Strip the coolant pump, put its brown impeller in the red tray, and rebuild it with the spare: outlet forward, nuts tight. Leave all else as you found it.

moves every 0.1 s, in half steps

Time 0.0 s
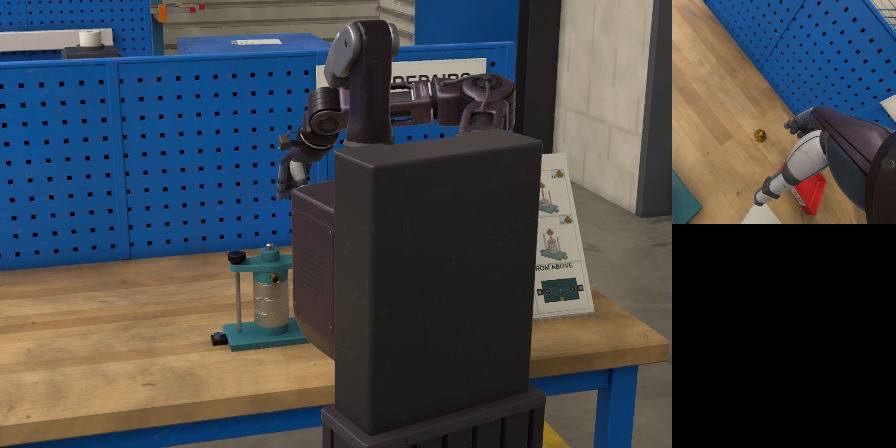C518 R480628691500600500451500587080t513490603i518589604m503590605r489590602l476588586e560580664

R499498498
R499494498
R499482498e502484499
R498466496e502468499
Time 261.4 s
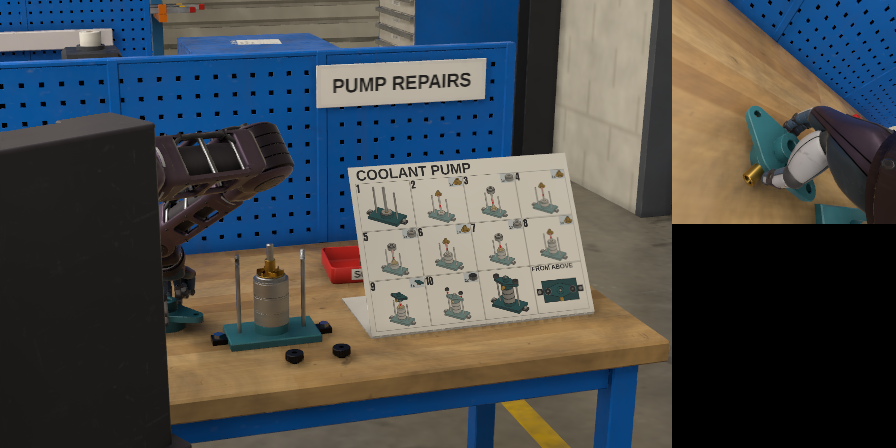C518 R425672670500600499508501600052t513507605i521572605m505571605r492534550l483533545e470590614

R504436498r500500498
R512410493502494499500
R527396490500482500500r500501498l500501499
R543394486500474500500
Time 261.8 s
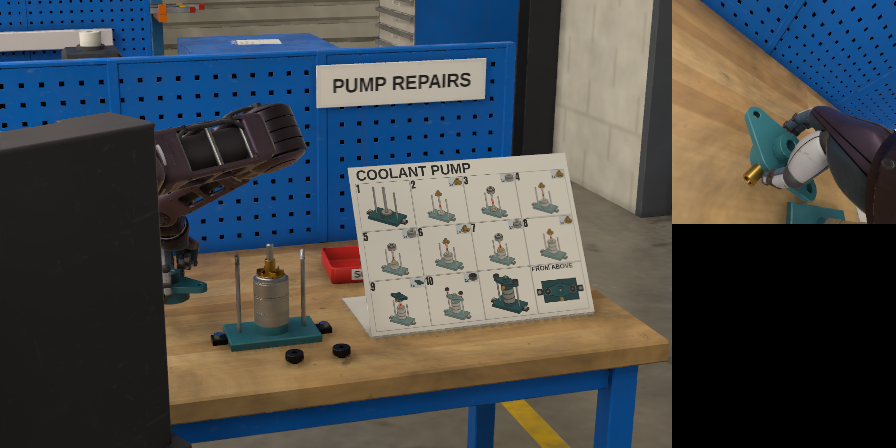C518 R427659669500600500505500600052t513507605i521572605m505571605r492534548l482533544e476580609

R552396486500470500500e545428440
R555398484500468500500
R559398483500468500500
R563406482500468500500
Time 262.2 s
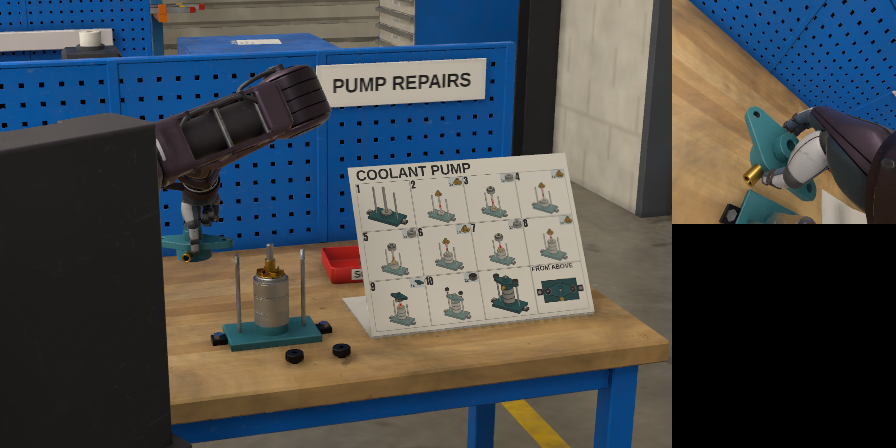C518 R440637666501600500480500598052t513507605i521572605m505571605r492535547l482534543e484564596

R574416481500466500500e519440433
R585438480500464500500e528480433
R597468478501464502500
R594494477501466502500
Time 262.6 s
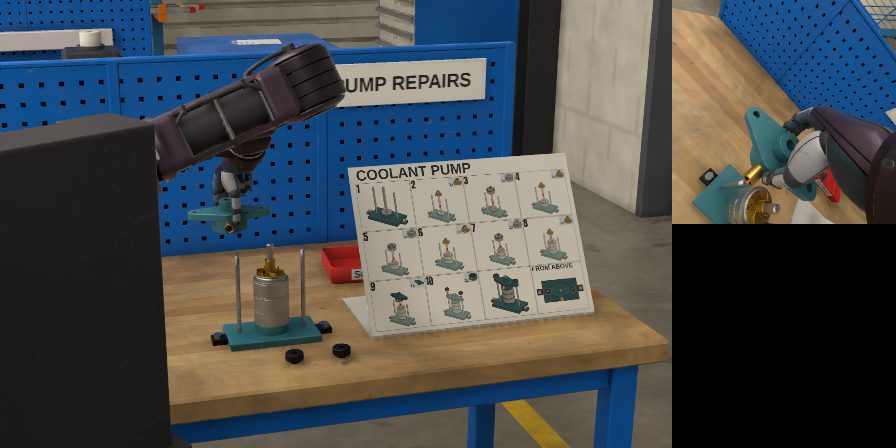C518 R457625661501600500457500590052t513507605i521572605m505571605r492535547l482534543e489559582

R584512478500470500500
R561526483500478500500
R531540490
R510542497
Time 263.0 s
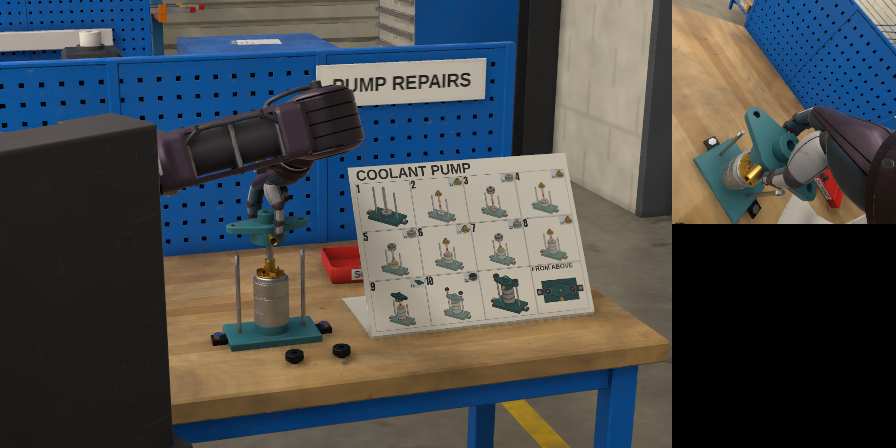C518 R471631658500600500443499582052t513507605i521572605m505571605r492535547l482534543e494569576

R500536500
R499522498499500498500
R498508496
R496498497
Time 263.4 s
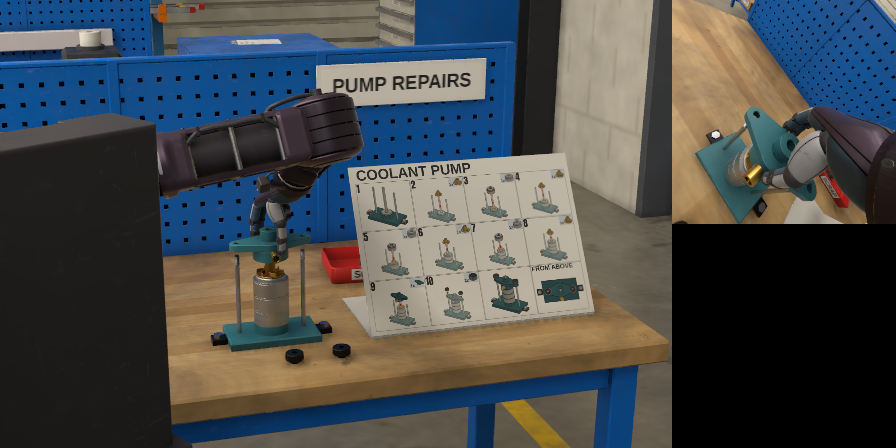C518 R471637658500600500443500582052t513507605i521572605m505571605r492535547l482534543e494572577

hold
R497496499
R497496499
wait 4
R495494498
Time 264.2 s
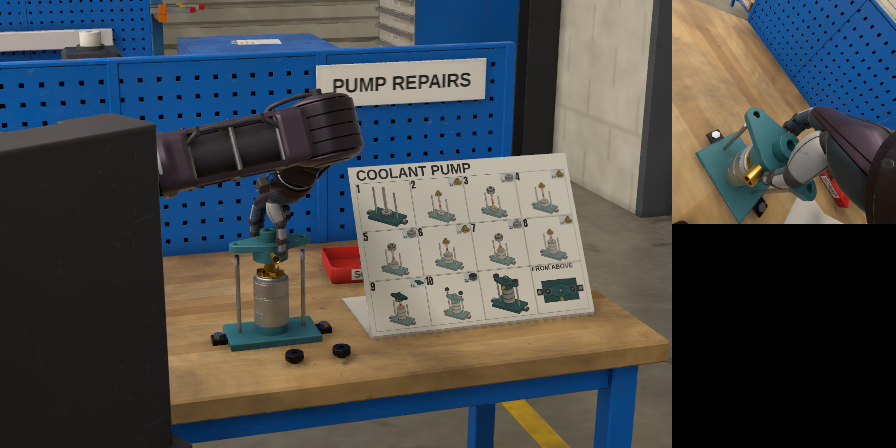C518 R471637658500600500443500582052t513507605i521572605m505571605r492535547l482534543e494572577

hold
hold
hold
R497498499500502500500
R497500499
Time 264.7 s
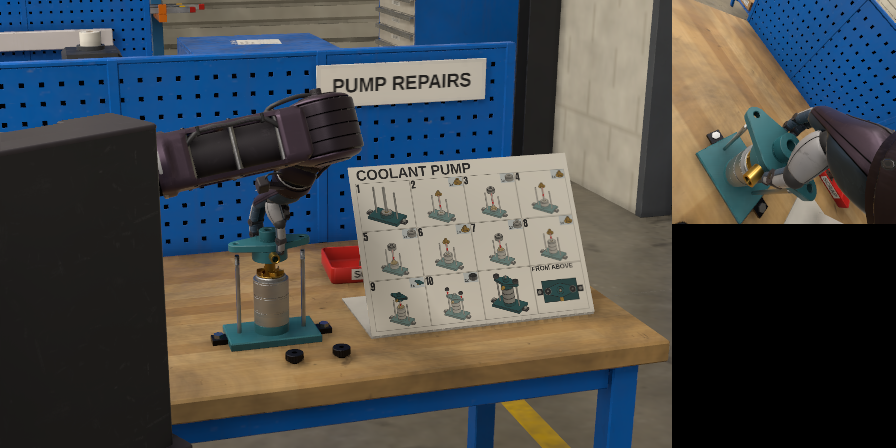C518 R471637658500600500443500582052t513507605i521572605m505571605r492535547l482534543e494572578

R497504499500502500500
R497506499
R497508499500502500500
R497506499
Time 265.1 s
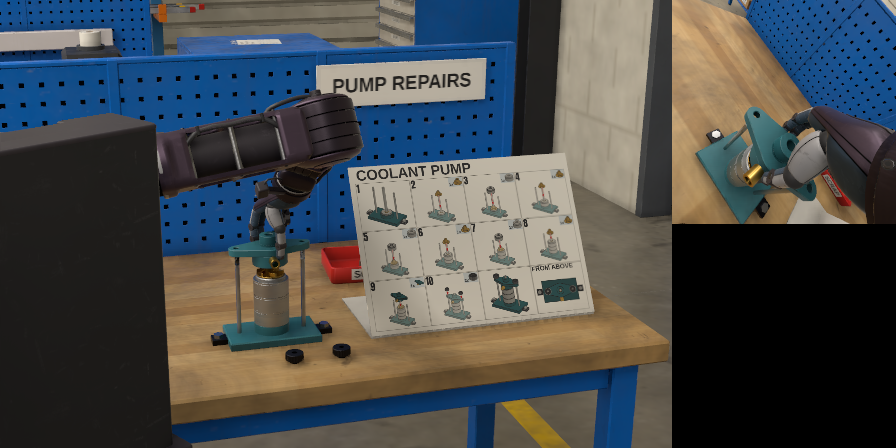C518 R471639658500600500444500583052t513507605i521572605m505571605r492535547l482534543e494572578

R497502499
R496498497
R496496497
hold
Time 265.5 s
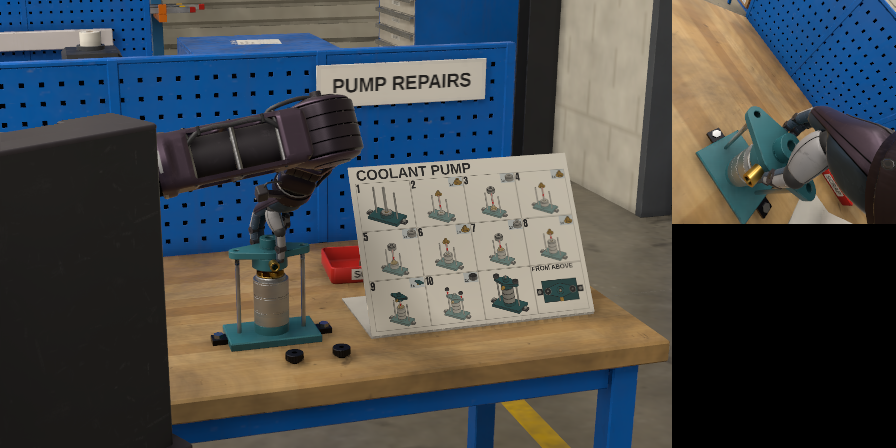C518 R471640658500600500445500583052t513507605i521572605m505571605r492535547l482534543e494572578

hold
R497502499
R497508499
R497512499t505539489r500501500l500501499
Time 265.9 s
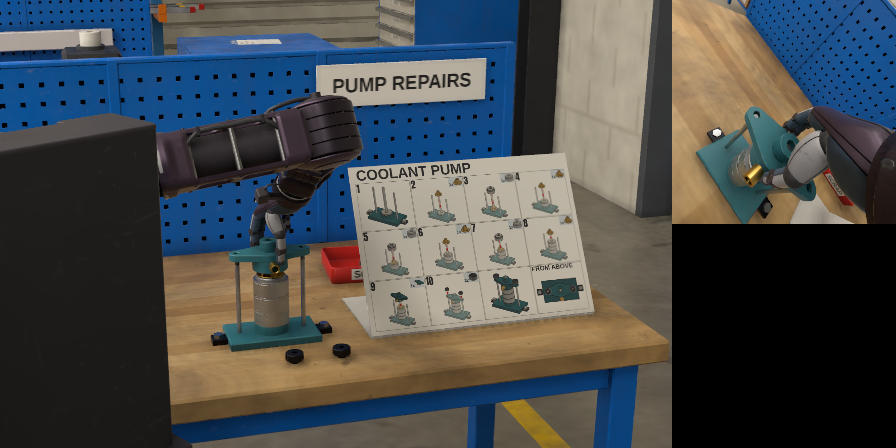C518 R471642658500600500445500583052t513507605i521572605m505571605r492535547l482534543e494573579

R497514499
R497514499
R497510499
R497504499
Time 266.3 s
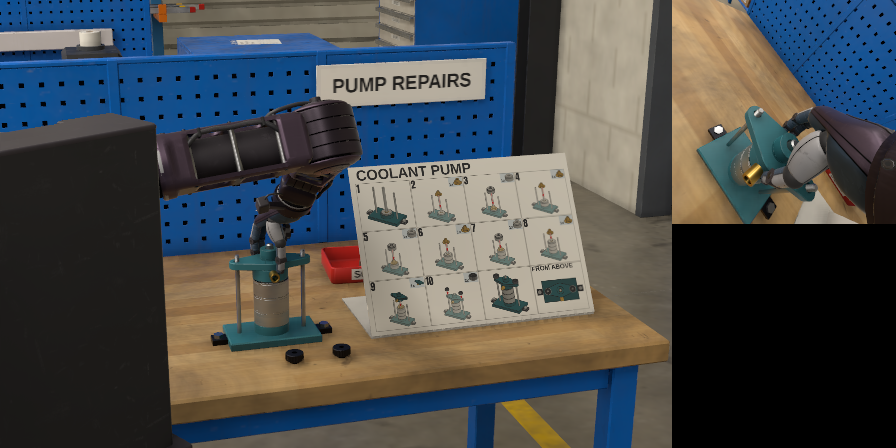C518 R471645658500600500444500583052t514507605i521572605m505571605r492536547l482535543e494575580

hold
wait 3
R497500499t501521497i499489499m499490498
Rt501500500i500500501m500499500
Rt500498500i500502500m500502500
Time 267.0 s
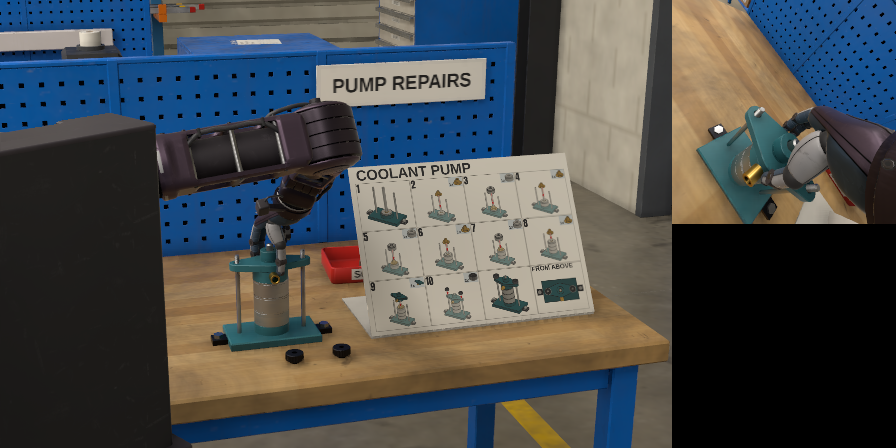C518 R471646658500600500444500583053t513506605i521573605m505572605r492536547l482535543e494575580

Rt500496500i500504500m500504500
Rt500490499i500509499m500509500r500500501l500500501
Rt500493500i499508500r500499504l501498504
Rt500498500i499501500m500502500r500499503l500499503
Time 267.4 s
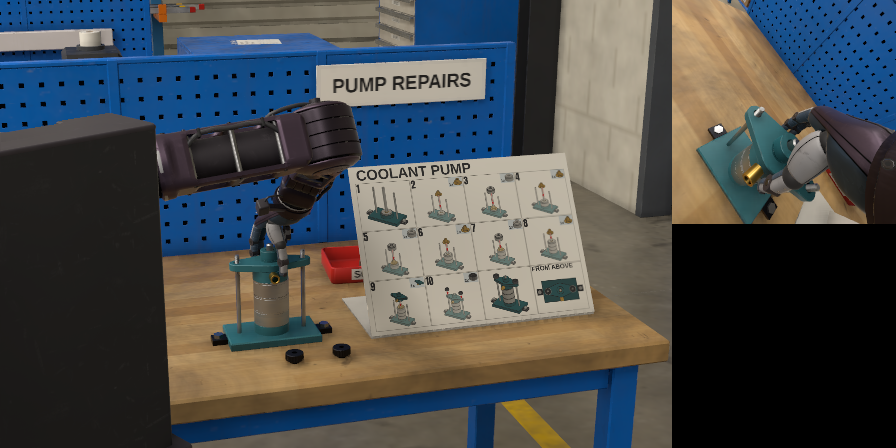C518 R471646658500600500445500583070t513498604i521581605m505580606r492535549l482534544e494575580

Rt499503500i499496500r500499505l501499505
Rr500499504
Rr500499504l500499503
R497492499t500495500i500506500m500505500r500500502
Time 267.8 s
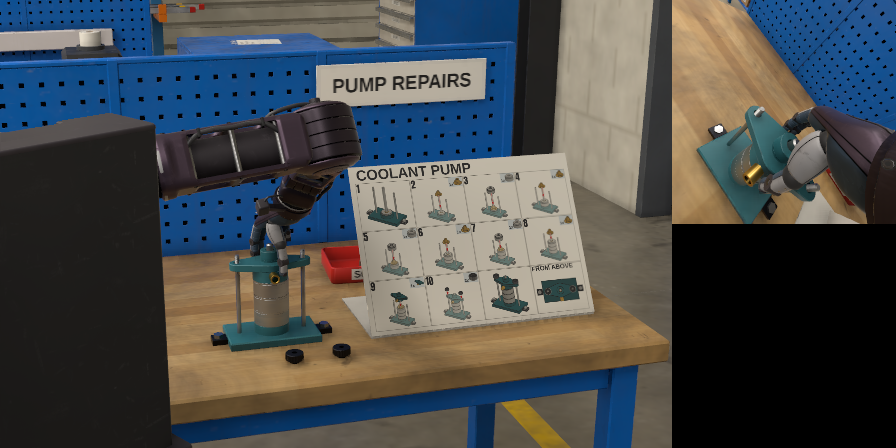C518 R471646658500600500445500583065t513500604i520577605m505578605r492534554l482533549e494575580

R496482497t500495500i500506500l500500501
R496464497r500500501
R499444498
R509434491t500513500i500488500m500489500
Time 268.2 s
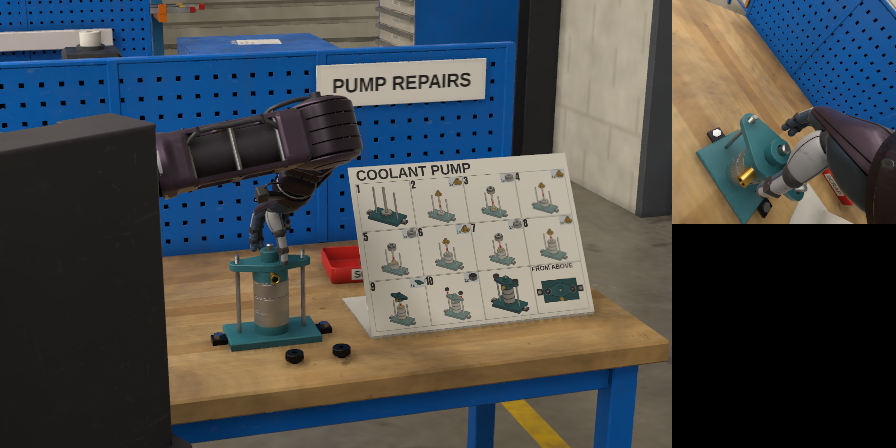C518 R471639658500600500445500583075t512496604i520583605m505583606r492534555l482533550e494572578

R525434480500498500500t500513500
R548444466501494502500t500511500i500489500m500489500
R568462453501492502500t500501500i500501500m500499500
R576490446500492500500t500510500i500495500m500494499r500500499
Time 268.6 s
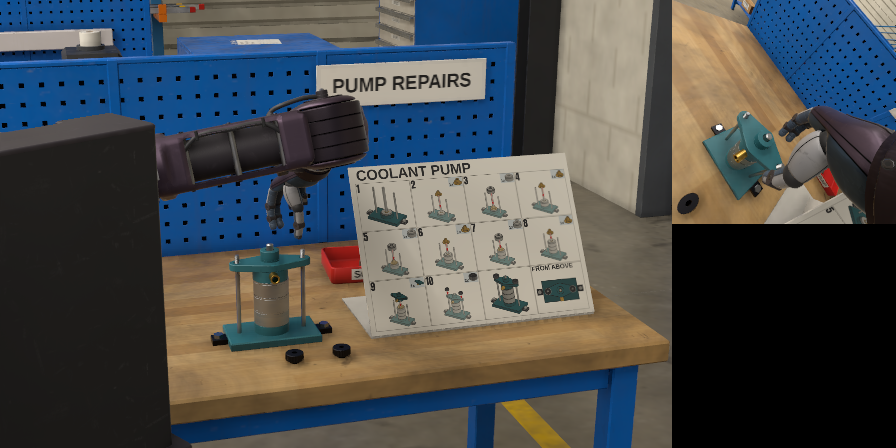C518 R480628651499600500442499581051t513508605i520571606m505572606r492534556l482533550e497571568

R572516448499492498500t500505500i500496500m500495500r499500500
R559542457499492498500i500496500m500495500
R547570468500492500500t500504500i500497500m500497500
R535590477500492500500t501519496i499491499m500491498r500501498l500500499e503552501
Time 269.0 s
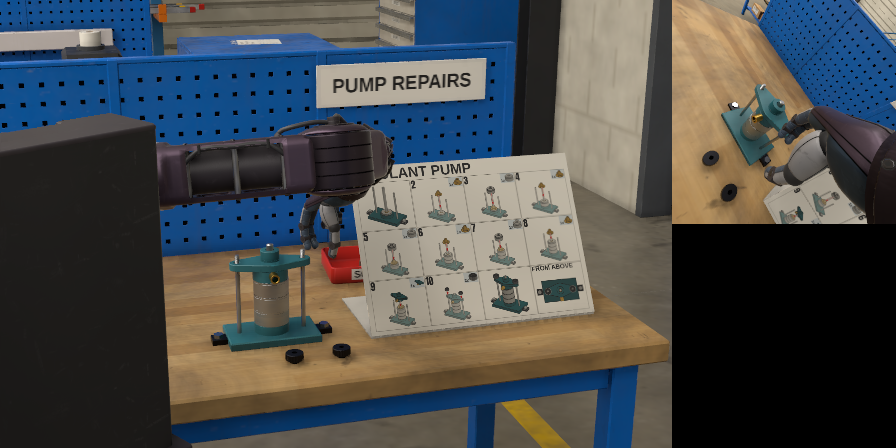C518 R494636642500600501437499578041t513514605i520567606m505566605r491533555l482533550e498580561

R526598481499492498500t500506499i500496499m500496499r501500500l501500500
R518596483499494498500t500494500i500501500m500502500l500500501
R513588486499494498500r500500501l500500501
R510568490499494498500t500492501m500503501
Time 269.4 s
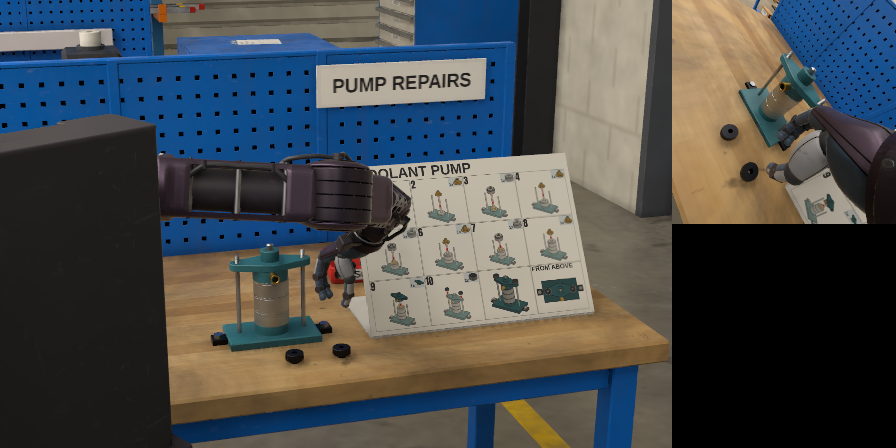C518 R499656638499600500433499575036t513516604i520565605m505565605r492534555l482533550e498591563

R508546494
R504526495
hold
R499502498
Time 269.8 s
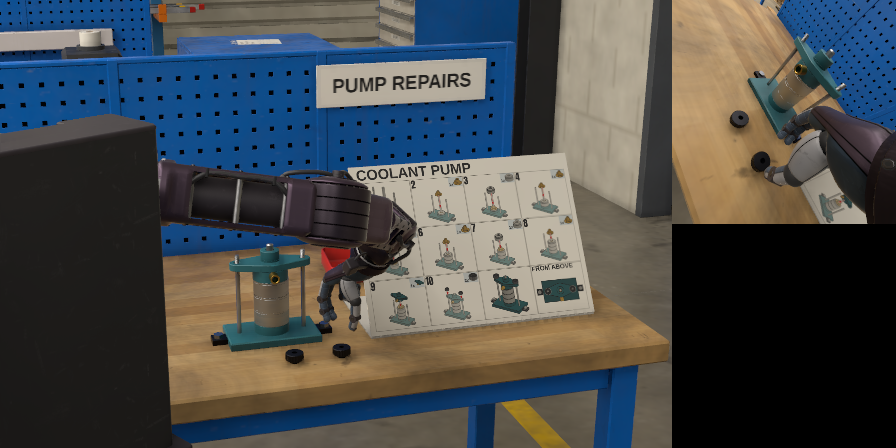C518 R500663637500600500432500573040t513513604i520565605m505566605r492534556l482533550e497596564

R497500499
hold
hold
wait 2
R497506499
